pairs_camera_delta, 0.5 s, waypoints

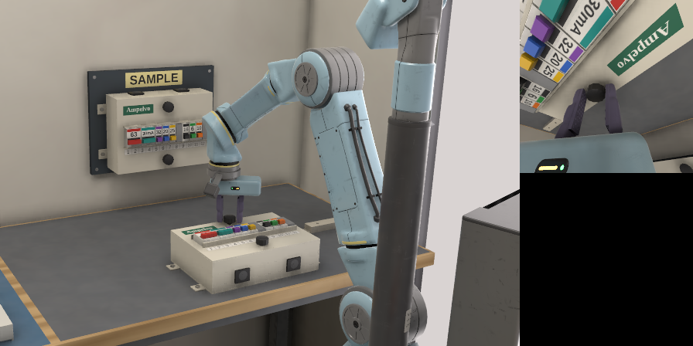R -78 91 1565, -4 96 28, -100 -4 -1, 29. Base. Camera 621, 4 -96 -28

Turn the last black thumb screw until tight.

position x=+7 y=+3 z=-12 rotation rx=+2.2 ry=-58.0 rz=-17.1 | base forward=+0 left=+0 turn_left=+0.0
